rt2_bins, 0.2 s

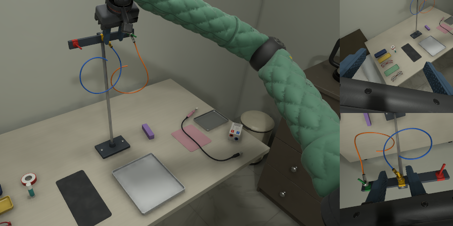R 725 -639 1286, 32 -35 -88, 67 74 -5, 36. L 709 31 1410, 34 -78 -52, -92 -17 -36, 110. Camera 399 130 1616, 14 -79 -59, -98 -21 5

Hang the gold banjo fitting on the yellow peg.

0 112 143 141 128 128 128 171 128 128 128 128 128 128 0
